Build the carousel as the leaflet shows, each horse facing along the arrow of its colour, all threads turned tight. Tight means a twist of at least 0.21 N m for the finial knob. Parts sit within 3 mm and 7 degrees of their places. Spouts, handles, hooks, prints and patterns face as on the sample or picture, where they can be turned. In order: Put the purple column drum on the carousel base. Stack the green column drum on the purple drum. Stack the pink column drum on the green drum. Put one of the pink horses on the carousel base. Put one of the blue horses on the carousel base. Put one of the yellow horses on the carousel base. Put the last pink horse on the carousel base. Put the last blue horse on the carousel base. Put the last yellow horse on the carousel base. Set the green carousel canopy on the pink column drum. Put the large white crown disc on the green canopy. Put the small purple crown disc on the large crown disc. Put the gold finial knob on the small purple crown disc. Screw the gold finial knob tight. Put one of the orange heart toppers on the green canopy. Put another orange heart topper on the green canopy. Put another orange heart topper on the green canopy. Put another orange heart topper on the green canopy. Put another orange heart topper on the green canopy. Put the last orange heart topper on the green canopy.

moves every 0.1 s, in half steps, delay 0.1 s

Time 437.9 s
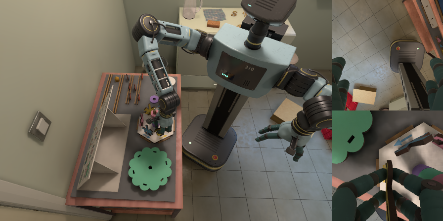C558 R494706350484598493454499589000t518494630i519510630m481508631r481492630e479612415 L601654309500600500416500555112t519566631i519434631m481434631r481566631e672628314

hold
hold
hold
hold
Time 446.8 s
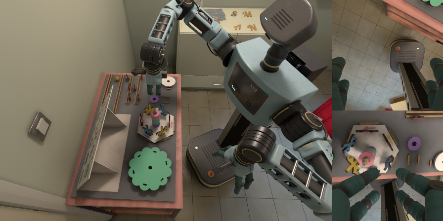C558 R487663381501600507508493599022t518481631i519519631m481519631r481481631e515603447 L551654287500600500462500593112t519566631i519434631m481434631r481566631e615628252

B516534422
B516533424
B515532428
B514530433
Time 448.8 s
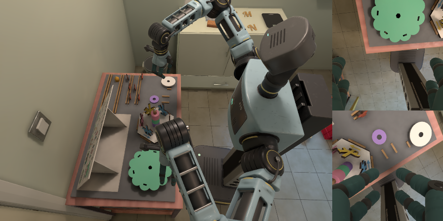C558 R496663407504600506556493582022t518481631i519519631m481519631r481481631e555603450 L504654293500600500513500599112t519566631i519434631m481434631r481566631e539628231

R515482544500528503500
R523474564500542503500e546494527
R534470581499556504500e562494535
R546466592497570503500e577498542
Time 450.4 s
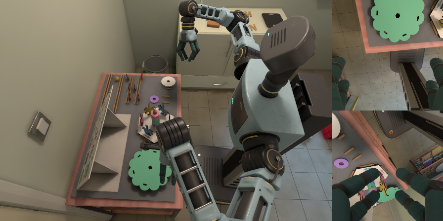C558 R527661426506585448580465452022t518481631i519519631m481519631r481481631e593641474 L504654293500600500513500599112t519566631i519434631m481434631r481566631e538628232

R424530373488540453500e341618449
R413520353505534456500e318582426
R418508334519524462500e313540409
R431494318530512476500e317502393
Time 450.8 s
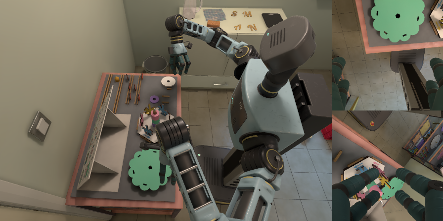C558 R516666406516579441556443440022t518481631i519519631m481519631r481481631e570661467 L504654294500600500513500599112t519566631i519434631m481434631r481566631e538628232

R446486313537498492500e330468381
R461482317540486506500e350440375
R475482329542478517500e376420376
R485486347544476525500e401410379
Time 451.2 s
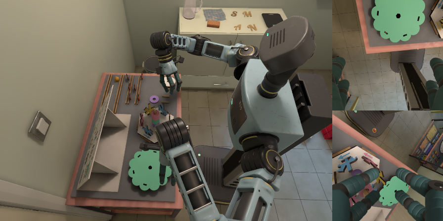C558 R506664377523588458554453430022t518481631i519519631m481519631r481481631e542659449 L504654293500600500513500599112t519566631i519434631m481434631r481566631e538628231

R492490368543478530500e426408387
R497496391542482532500e446412396
R500498414538486530500e466420410
R501500435532490527500e478436426
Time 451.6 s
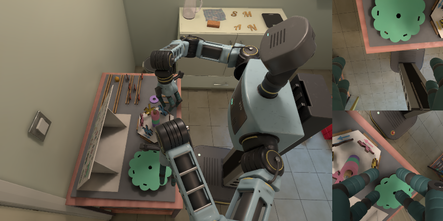C558 R504663356513598484568480429022t518481631i519519631m481519631r481481631e527644430 L504654293500600500513500599112t519566631i519434631m481434631r481566631e538628231

R501502455525494523500e487452440
R500500472518496516500e493464459
R500502486
hold
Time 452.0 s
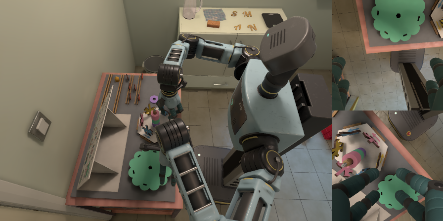C558 R504664349501600499572498430022t518481631i519519631m481519631r481481631e524635419 L504654293500600500513500599112t519566631i519434631m481434631r481566631e538628232

hold
hold
hold
R504486501t500494500i500506500m500506500r500494500e503482503 L500484500500498500500t500488500i500512500m500512500r500488500
R504478499e506466503 L493474499500496500500
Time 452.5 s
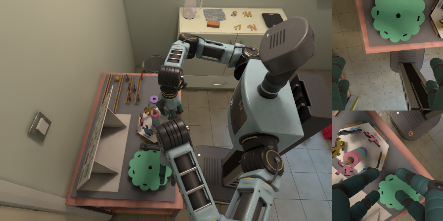C558 R503664349501600500572500430022t518481631i519519631m481519631r481480631e524633418 L504654293500600500513500599112t519566631i519434631m481434631r481566631e538629232

R504490493497500503500e507462504 L475492494500488497500t500489500i500511500m500511500r500489500
R504514487497500506500e507470507 L453526490499476493500t500489499i500510499m500510499r500490499
R503544480493500507500 L429566482499462490500t500489500i500511500m500511500r500489500
R503568475491500508500 L411594478500450486500t500489500i500511500m500511500r500489500
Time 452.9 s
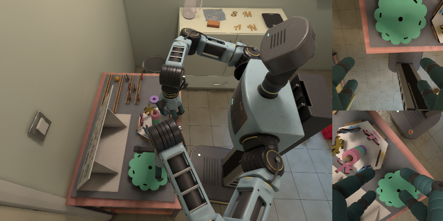C558 R504663347499600499572500430033t518475631i519525631m481524631r481475631e525628419 L499655292503600500505500600085t519550631i519448631m481448631r481552631e537628233

R505590470489500511500 L398614473502438484500t500488500i500512500m500512500r500488500
R506604466487498513500 L391624469503432483500t500488500i500511500m500511500r500489500
R509614463484498513500 L390628468504428484500t500488500i500511500m500511500r500489500
R509620461484498513500 L390630468504426484500t500488500i500512500m500512500r500488500e457534533
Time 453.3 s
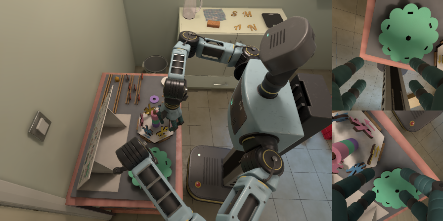C558 R504678342493600493572501431034t518475631i519525631m481525631r481475631e524633419 L483672288513599504472500596058t519536631i519461631m481461631r481539631e532633235

R509622461484500513500 L393630468506430486500t500495500i500512500m500512500r500488500e457532539
R508618462486500514500e500574497 L396628468506436489500t500495500i500505500m500505500r500495500
R509608466487500513500 L411626472504448493500t500497500i500505500m500505500r500495500
R507592470489498511500 L431618478504460496500t500496499i500505499m500505499r500495499
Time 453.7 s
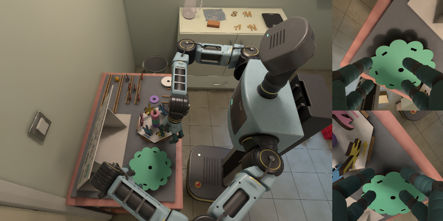C558 R504698335486598486572500431034t518475631i519525631m481525631r481475631e524643419 L465693283519597514438501579039t519527631i519472631m481472631r481528631e525638241

R507572476491498508500 L456600487503476500500t500491498i500513497m500513497r500487497
R506554483 L476576493501486501500t500499500i500502500m500502500r500498500
R504532490496500504500 L492548497
Lt500504501
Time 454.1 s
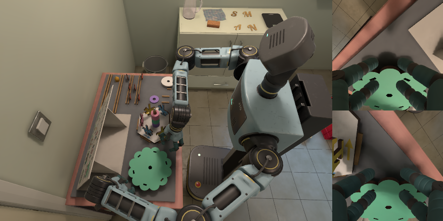C558 R505709331482597482573500431034t518475631i519525631m481525631r481475631e524651417 L457708280519597518428501569027t519522630i519479630m481479630r481521630e520644247

hold
hold
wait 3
L503496503
L503496506
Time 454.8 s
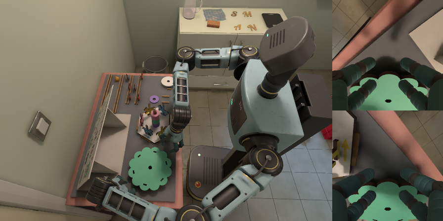C558 R505711330481596481572500431034t518475631i519525631m481525631r481475631e524652417 L457711280518597518428501569033t519525631i519476631m481476631r481524631e520645248

hold
hold
hold
hold
R501512499 L506510506
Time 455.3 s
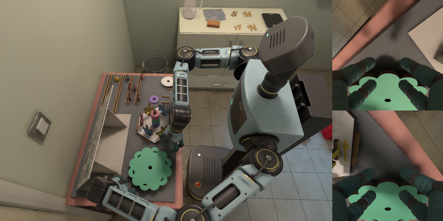C558 R505711331481596481572500431034t518475631i519525631m481525631r481475631e524652417 L457710281518597518428501569033t519525631i519476631m481476631r481524631e520645248

R500526497 L507524510
R497542494501502499500 L511540514
R493550493 L511550517501502501500
R493546493 L513548516
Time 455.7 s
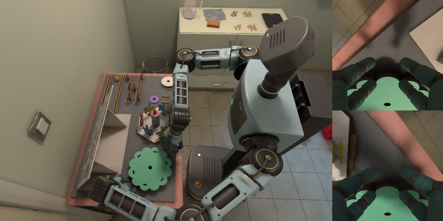C558 R504715330482597481572500431034t518475631i519525631m481525631r481475631e524653416 L458715282518597518428501569033t519525631i519476631m481476631r481524631e520647248

R493538493 L511538514
R496524493 L511524511
R497512494 L510510510500500500500
R497504494 L508504509
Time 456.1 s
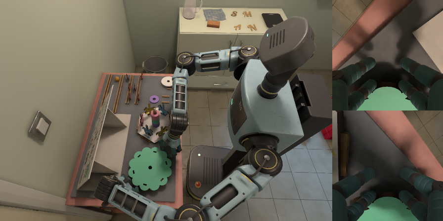C558 R503721328482597482572500430034t518475631i519525631m481525631r481475631e525657414 L459721284518597519428500570033t519525631i519476631m481476631r481524631e520649248

R496500496 L510500507
R496500496 L510498507
R496498496 L510498507
R494498494 L508498509
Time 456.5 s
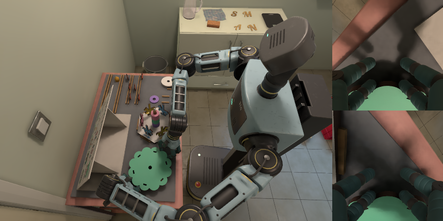C558 R502721327482597482572500431034t518475631i519525631m481525631r481474631e525657412 L460721285518597519428500569033t519525631i519476631m481475631r481525631e520649248

R494498494r500501501 L510498510
R493498493m500500501 L511498511
R492498491r500502501 L514498514
hold
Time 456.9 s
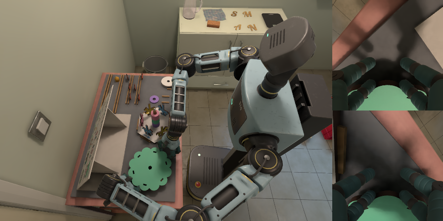C558 R502722327482597482572500431034t518475631i519525631m481525631r481474631e524657412 L461721285517597518428500569033t519525631i519476631m481475631r481525631e521649247

L513500516r500499499
hold
Rr500502500
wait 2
R492486491 L513490516r500499500
R492472491r500502499 L513474516
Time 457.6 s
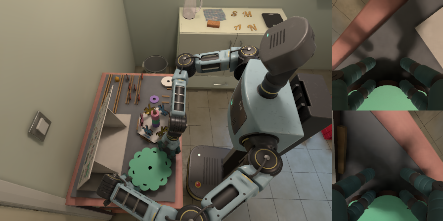C558 R502722327482597482572500431034t518475631i519525631m481525631r481475632e524657412 L461721285517597518428500569033t519525631i519476631m481475631r481525631e521649247

R493448490 L513452516
R494426491 L513432516
R493406493 L513410516
R493394493 L514398517r500499501
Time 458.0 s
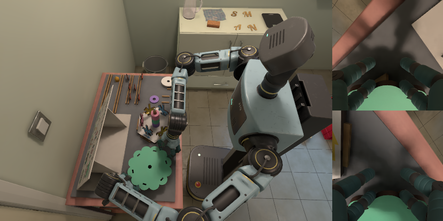C558 R502716327483597482572500431034t518475631i519525631m481525631r481475631e524654412 L461715285517597518428500570033t519525631i519476631m481475631r481525631e521647246

R492386500 L512390521
R491384508497498503500 L515388530501498499500
R491388528r500502500 L518392547501496499500
R494396548499496501500 L520400564m500501500
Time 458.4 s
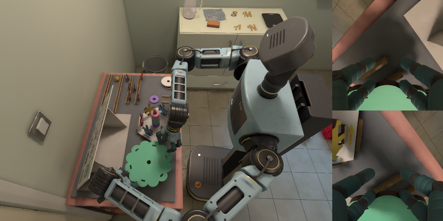C558 R502699328483597482572500431034t518475631i519525631m481525631r481475631e523647414 L461698286517597518428499569033t519525631i519476631m481475631r481525631e522641245

R494410568499494501500 L522412582501494496500
R492424583499492501500m500499500 L524426596501492496500
R493444596499490501500 L526446606503490497500e474476536
R493464605499490501500 L527464616501490499500
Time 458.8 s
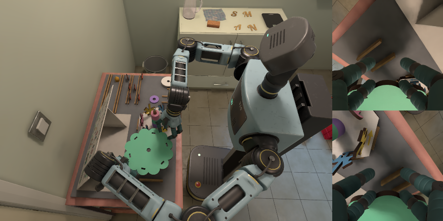C558 R502684338484597481575500433034t518475631i519525631m481525631r481475631e525641423 L462684295516597518425500567033t519525631i519476631m481474631r481525631e520637247

R493480610499490501500 L528480621501490499500
R493490613499490501500 L528490623501490499500
R494494614500490503500 L530496625503490497500m500502500
R494498614500490503500 L531498626504490499500
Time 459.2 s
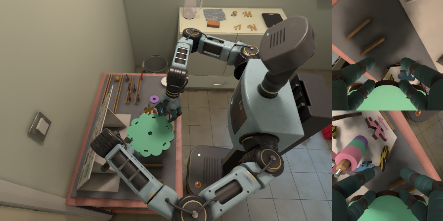C558 R501680357485597480578499438034t518475631i519525631m481525631r481475631e532641440 L465679311515597519422500562033t519525631i519476631m481474631r481525631e516634253

R496498613500490503500 L531498626503490500500
R494498612499490501500 L531498623503490500500
R496498605499490501500 L528498618501490499500
R496500590499490501500m500500499r500502500 L526500606503490497500m500502500r500500499
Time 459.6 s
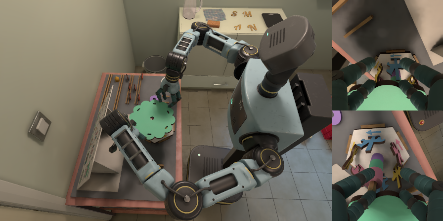C558 R501680376486597479582500443034t518475631i519525631m481525631r481475631e543642455 L467679328514597520418500557033t519525631i519476631m481475631r481525631e512634262

R496506565 L523508584
R497512540 L519514560503496500500m500503499
R496510516 L515512538
R497506500m500499500 Lm500502500
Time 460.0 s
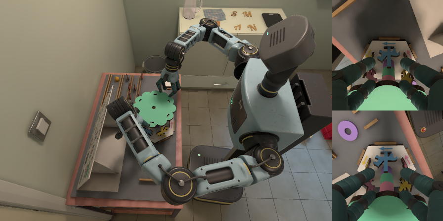C558 R501681390487597478584499446034t518475631i519525631m481525630r481475631e553643462 L470680341514597520416501554033t519525631i519476631m481475631r481525631e510634270

Rm500499501
R497500489499498501500 Lr500499500
R497498489
Lr500499501
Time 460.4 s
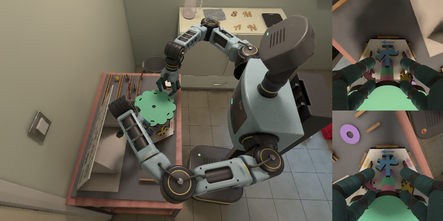C558 R501682392487597478584500446034t518475631i519525631m481525631r481475631e555644463 L470681343513597521416500553033t519525631i519476631m481475631r481525631e509634270

hold
R496502487 L513504513504500499500
R497510489501498501500 L514514511504498499500
R499518487 L514524511
R499526487 L513530513504500499500
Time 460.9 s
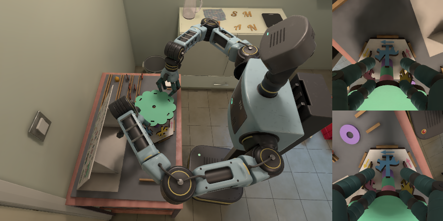C558 R501683392487597479585500447034t518475631i519525631m481525631r481475631e555644463 L470682343513597521415500553033t519525631i519476631m481475631r481525631e509635270

R497528486 L513532513m500501501
R496528487r500503500e493504496 L513528513503500500500e497510506
R496524487 L513524513e499506504
R496520487 L511522514m500501500r500499500e497504508
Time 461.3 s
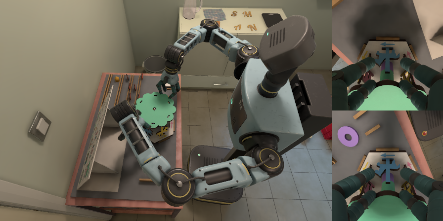C558 R501687392487597480585500447034t518475631i519525631m481525631r481475631e555645463 L470687342513597522415500553033t519525631i519476631m481475631r481525631e509637269

R499518487 L511520514
R499520487 L511520514
R497520486 L511520514
R496520487 L511520511
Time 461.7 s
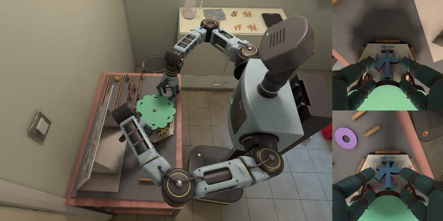C558 R501691392487597480585500447034t518475631i519525631m481525631r481475631e555646464 L470691343513597522415499553033t519525631i519476631m481475631r481525631e509638269

R496516487 L510516513
L510510513r500499499
hold
hold
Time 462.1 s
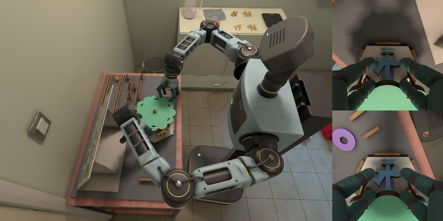C558 R501694392487597480585500447034t518475631i519525631m481525631r481475631e555647464 L470694342513597522415499553033t519525631i519476631m481475631r481525631e509639269

hold
R499500490r500502500 L508502511r500499500
R500500494 L507502507
R503500497 L504502504m500501500
R504500501 L503502500
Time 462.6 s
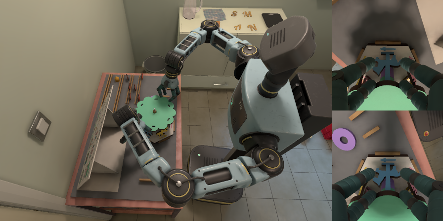C558 R501694392486597479585501447034t518475631i519525631m481525631r481475631e556647464 L470694342513597522415499553033t519525631i519476631m481475631r481525631e509639269

R506500503 L500500497
R507500504 L499500493
R507500504 Lr500499500
R506498503
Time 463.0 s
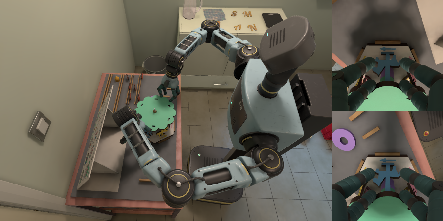C558 R502694393486597479585500447034t518475631i519525631m481525631r481475631e557647464 L470694342514596523415499553033t519525631i519476631m481475631r481526631e509639269

Rr500500499 Lm500501500
Rr500499500 Lm500499500
Rm500501500 Lm500499500
Rr500499500
hold
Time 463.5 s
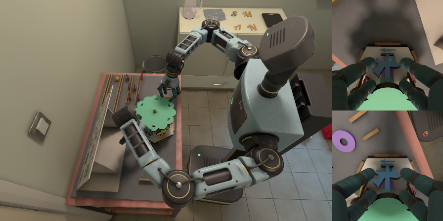C558 R502694393486597479585500447034t518475631i519525631m481525631r481475631e557647465 L470694342513596523415499553033t519525631i519476631m481475631r481525631e510639268

L501500499
L501500496
hold
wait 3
R507488507t500488500i500512500m500511500r500488500 L496486490
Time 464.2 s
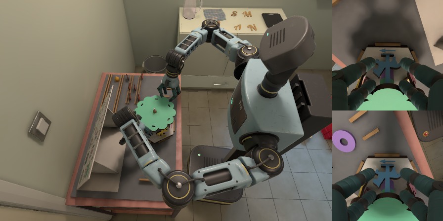C558 R502694393486597479585500447034t518475631i519525631m481526631r481475631e557647465 L470694341513596523415499553033t519525631i519476631m481475631r481525631e510639268

R513472516t500476500i500524500m500523500r500476500 L492472483
R514448517t500472500i500529500m500528500r500471500 L492444480
R513434519 L499422479
R505446534503494500500 L519414465497500503500
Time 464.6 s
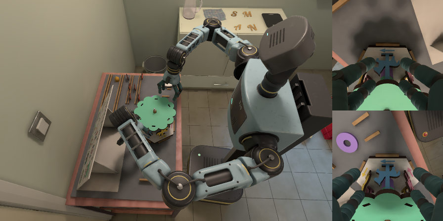C558 R504689395486597479585501447080t518451632i519547632m481547632r481453632e559646466 L468689339513596523415499553033t519525631i519476631m481475631r481525631e510638267

R501474555504486499500 L539418445494500503500
R499510582506478497500 L562426423489500506500
R497538603509470497500 L580430405484500507500
R494558623511462497500 L592430394483500508500
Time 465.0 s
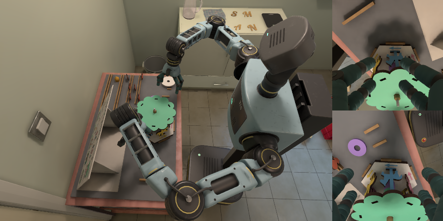C558 R504686405489597479589501454093t518446631i519555631m481554631r481445631e564644468 L474676330511597520415499552033t519525631i519476631m481475631r481525631e513632260

R494568634514456497500 L597430388480500508500
R496574641514452497500 L598430385479502510500
R496576641514452497500 L598432385479502510500
R496572636513456499500 L590436392480500508500
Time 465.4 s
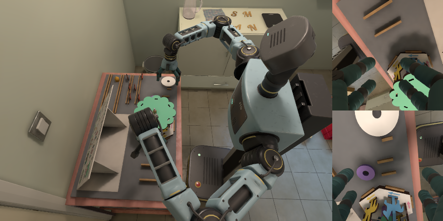C558 R503696426495598483597501477093t518446631i519555631m481554631r481445631e572645471 L489665312504599510415498553033t519525631i519475631m481475631r481525631e524628245

R496564622511462500500 L582444403483500505500
R497550595510472502500 L565456423487500504500
R499536568508482500500 L549468444490500501500
R498522541507490501500 L530480465
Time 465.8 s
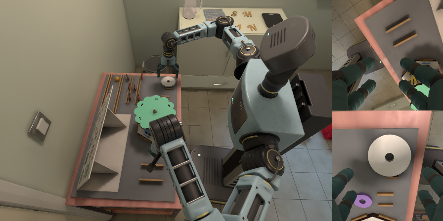C558 R502706445498599488600501497093t518445631i519555631m481554631r481445631e577646472 L501656297499600502415498553033t519525631i519475631m481475631r481525631e535627234

R500510520
hold
hold
R503500500500500500500
hold
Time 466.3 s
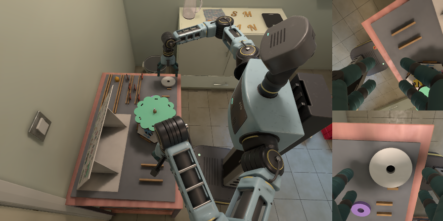C558 R502708449498599490600502501093t518446631i519555631m481554631r481445631e577647472 L503654294500600500415500553033t519525631i519475631m481475631r481525631e538627232

hold
R504516493
R507534490
R509560486499500499500
R509574486
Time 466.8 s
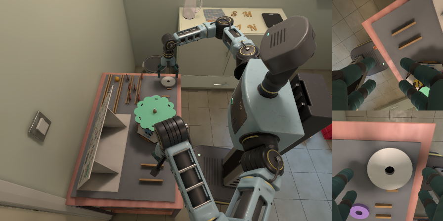C558 R502712448498599490600502500093t518445631i519555631m481554631r481445631e577647472 L503654294500600500415500553033t519525631i519475631m481475631r481525631e538627232

R507572490
R506558494
R504536499
hold
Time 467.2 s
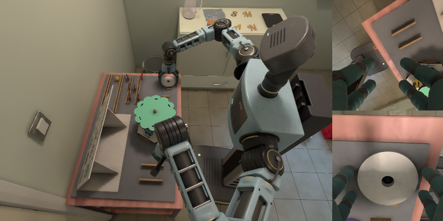C558 R503723447499599489600501500093t518445631i519555631m481555631r481445631e576650471 L503654294500600500415500553033t519525631i519475631m481475631r481525631e538627232

hold
hold
R501500499
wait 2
Rt500504500i500495500m500496500r500505500
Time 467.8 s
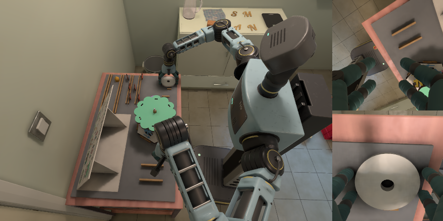C558 R503724447499599489600501500093t518445631i519555631m481555631r481445631e576651471 L503654294500600500415500553033t519525631i519475631m481475631r481525631e538627232

hold
Rt500504500
Rt500504500i500495500m500496500r500505500
Rt500504500i500495500m500496500r500505500
Rt500504500m500496500r500505500
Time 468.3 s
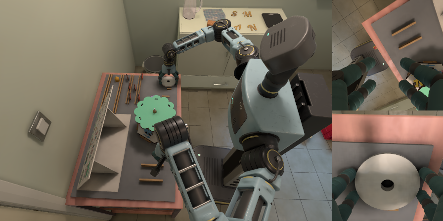C558 R503724447499599489600501500084t518450631i519550631m481551631r481450631e576651471 L503654294500600500415500553033t519525631i519475631m481475631r481525631e538627232

Rt500505500i500495500m500496500r500505500
Rt500505500i500495500m500496500r500505500
Rt500501500i500500499m500496500r500505500
Rt500501500i500498500m500498500r500502500
Rt500505500i500492500m500493500r500507500
Rt500509500i500485500m500488500r500512500
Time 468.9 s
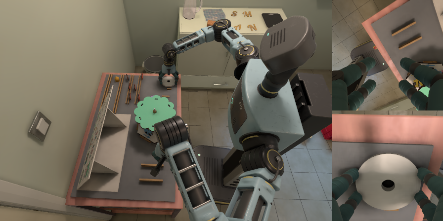C558 R503724447499599489600501500075t518455631i519546631m481546631r481455631e576651471 L503654294500600500415500553033t519525631i519475631m481475631r481525631e538627232

Rt500510500i500484500m500485500r500515500
Rm500486500
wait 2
R501480499
R500460494e496484501
R495434472500498500500 Le503494500
R491416445501496499500
